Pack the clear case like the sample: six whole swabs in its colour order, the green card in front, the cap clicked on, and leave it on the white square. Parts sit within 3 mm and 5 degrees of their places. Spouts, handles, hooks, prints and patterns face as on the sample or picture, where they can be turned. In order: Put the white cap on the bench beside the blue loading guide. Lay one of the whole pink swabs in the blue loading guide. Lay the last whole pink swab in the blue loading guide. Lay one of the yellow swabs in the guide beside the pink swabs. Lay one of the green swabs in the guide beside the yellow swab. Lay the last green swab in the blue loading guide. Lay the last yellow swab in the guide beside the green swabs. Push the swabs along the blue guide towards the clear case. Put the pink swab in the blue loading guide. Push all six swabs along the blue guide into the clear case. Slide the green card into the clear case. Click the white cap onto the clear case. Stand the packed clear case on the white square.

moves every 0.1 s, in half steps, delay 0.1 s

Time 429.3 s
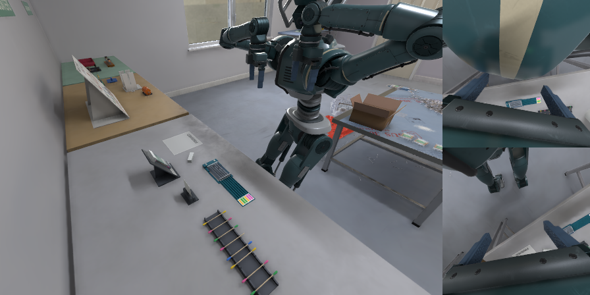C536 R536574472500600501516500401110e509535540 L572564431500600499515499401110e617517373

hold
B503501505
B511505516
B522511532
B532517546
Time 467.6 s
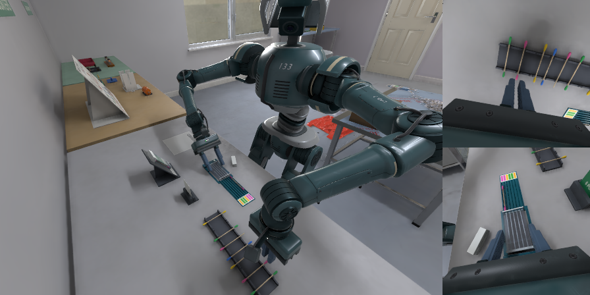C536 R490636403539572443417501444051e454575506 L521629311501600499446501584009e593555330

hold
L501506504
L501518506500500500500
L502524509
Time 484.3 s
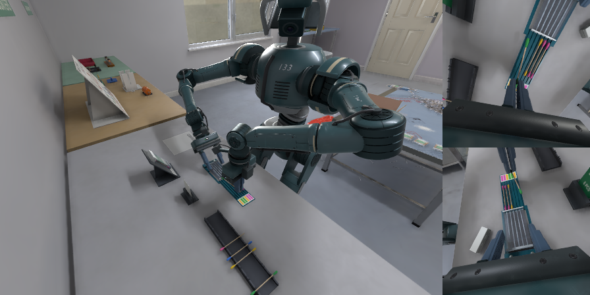C536 R490635403539573444417501444051e453575506 L509630369500600499578500563004e571555333

L500524512500510500500
L499514506
L499506504
L499502504
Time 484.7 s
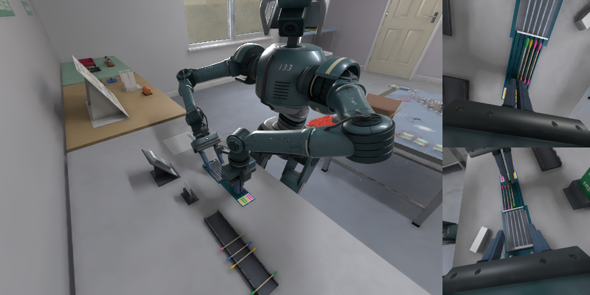C536 R490635404539573444417501444051e453575506 L509636372500600500584500554004e569558334

hold
hold
L501498504498500500500
hold
hold
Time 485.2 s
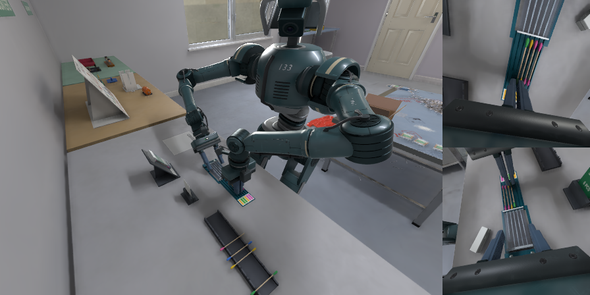C536 R490635404539573444417501444051e453575506 L509636372500600499584500554004e569558334

hold
hold
hold
L498500502
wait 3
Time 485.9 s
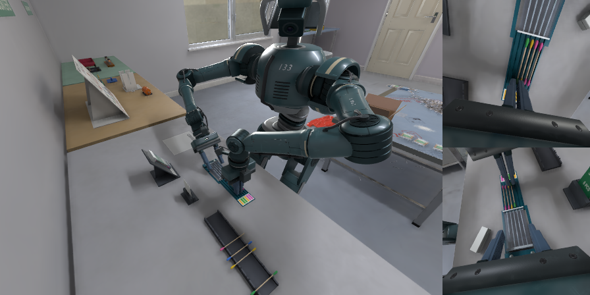C536 R490635404539573444417501444051e453575506 L509637372500600499584500554004e569558334

L501498504500500500510
L501498504500500500505
hold
L500498502
L500490502
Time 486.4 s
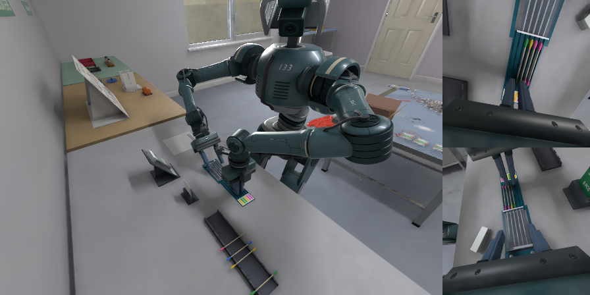C536 R490635404539573444417501444051e453574506 L509637372500600499584500554009e569558334

L500478502
L501470494500494500500
L505468476498482500500
L511476455498468500500
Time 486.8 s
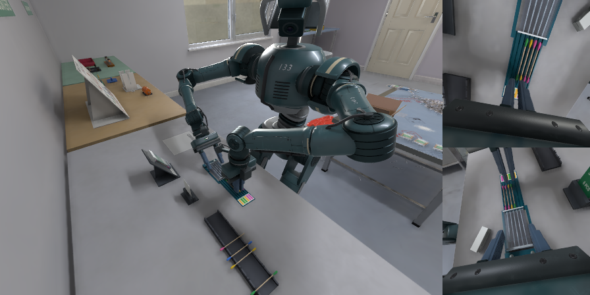C536 R490634404539573444417501444051e453574506 L509633371500600499583500555009e570556333

L517488432500452500500
L522494417500442500500e553494490
L523496413498440500500
L523496411498438500500
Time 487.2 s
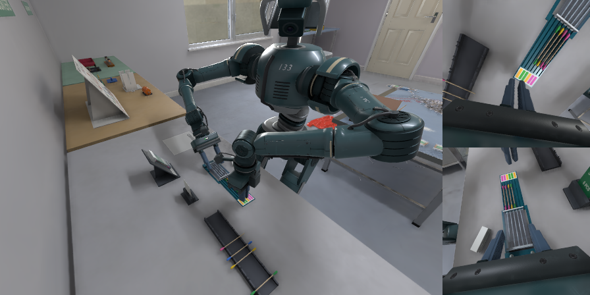C536 R490634404539573444417501444051e453574506 L512630357500600499560500580009e580555331

L524496409498438500500
L524496409500438500500
L523496411500438500500
L525496411498438500500
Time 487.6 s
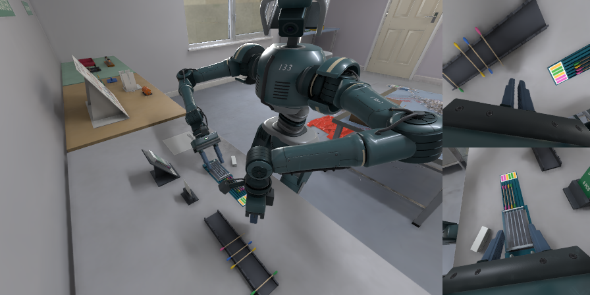C536 R490634404539573444417501444051e453574506 L517629336500600500516500599009e590556330

L525494413498438500500
L523494415498440500500e512498500
L519496424498448500500e502496500
L516496440498458500500
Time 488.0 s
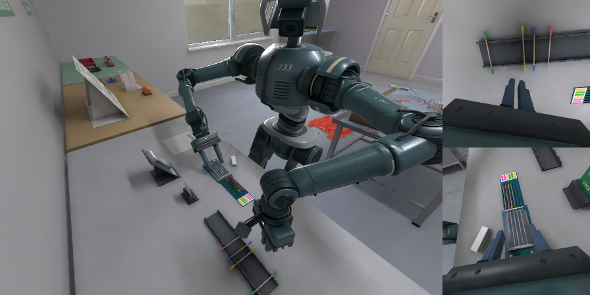C536 R490634404539573444417502444051e453574506 L523629316501600500469500595009e595556330

L511496463498472500500
L506494481498486500500
L502496492498494500500
L500498498500496500500
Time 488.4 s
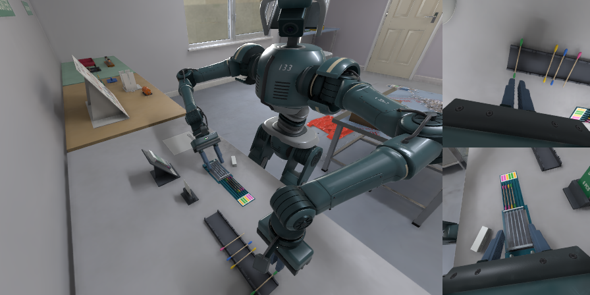C536 R490634404539574444417502444051e453574506 L525628306501600500448501585009e595556330

L500498500
hold
L500496502498500500500
hold
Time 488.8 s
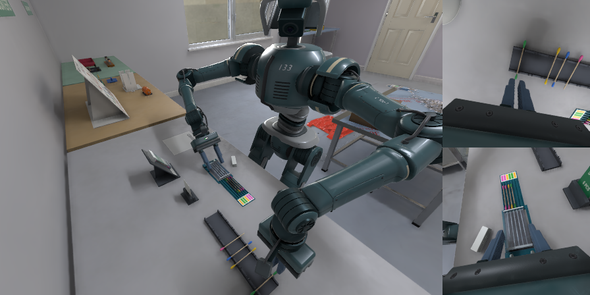C536 R490634404539573444417502444051e453574506 L525628305501600500446500584009e595556330

hold
hold
hold
R492494511 L501510504
R495496507502500502500 L501522504
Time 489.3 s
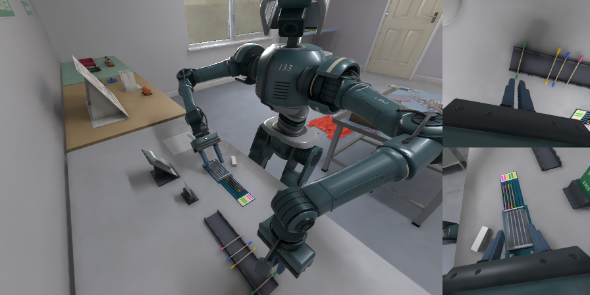C536 R489634404539574444417502444051e453574506 L525629305501600499446501584009e595556330

R497498504500500500500 L502526502
R498498502 L502524500
R498498500 L502518500
R500498500500500500510 L500508500
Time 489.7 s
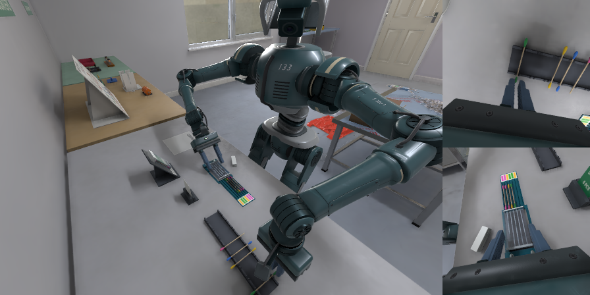C536 R489634404539573444417502444051e453575506 L526634306501600499446501584009e594558330

R500498500500500500508 L500504500
L500502500500500500497
hold
R500500500
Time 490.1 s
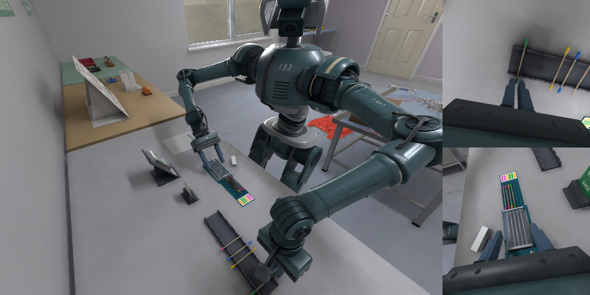C536 R489634404539573444417502444059e453575506 L526635306501600499446501584005e594559330

hold
L500498500
R503506496498500500500 L500486500
R505512493496500499500 L500474502500502500496
R505510493 L495466515500510500500
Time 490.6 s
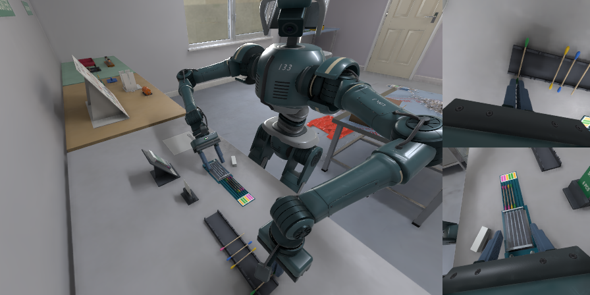C536 R490635404539573444417501444059e454575506 L526634306501600499446501584004e594558330

R503506494498500500500 L490468531500520500500
R501504496498500500500 L484480554500538500509
R500504498 L477494577500552500500
L473502588500560500500e488494500
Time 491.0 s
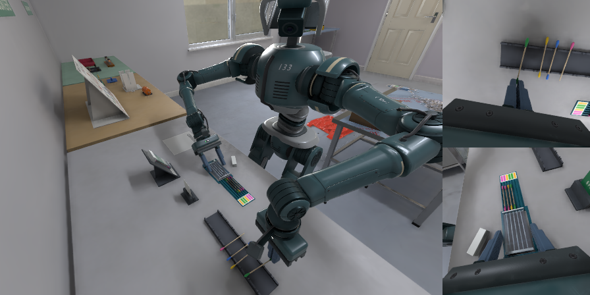C536 R490637402539572443417501444059e454577505 L524628312501600499461501592003e595556330

R500500500500500500492 L472502590502564498500e482490501
L474502595502564498500e471494501
L474502593502562500500e467498502
R498498500498502500492 L472500592502564500500
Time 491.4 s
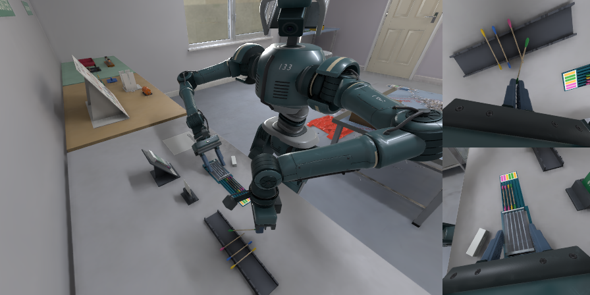C536 R491637402540572443417501444052e454577505 L518628332501600499508501600004e591555330

L472502590500564500500
R498498500500500500492 L474502593500564500500
L474502593502562500500
L475506587502560500500
